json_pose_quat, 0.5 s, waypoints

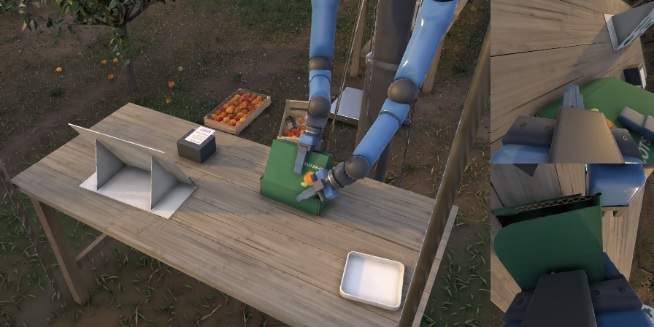R 561 -3 129, 47 4 -88, 88 7 47, 73. L 649 47 81, 35 -67 -66, -42 -74 53, 0. Base. Camera 1661 604 1120, -62 -49 -61, -60 80 -3
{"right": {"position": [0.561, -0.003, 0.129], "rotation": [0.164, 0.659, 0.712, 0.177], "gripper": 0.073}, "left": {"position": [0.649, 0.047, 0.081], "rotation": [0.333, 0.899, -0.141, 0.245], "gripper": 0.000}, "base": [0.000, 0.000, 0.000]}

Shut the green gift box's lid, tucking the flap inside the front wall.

{"right": {"position": [0.566, -0.002, 0.123], "rotation": [0.190, 0.655, 0.702, 0.205], "gripper": 0.060}, "left": {"position": [0.651, 0.059, 0.071], "rotation": [0.324, 0.898, -0.126, 0.268]}}
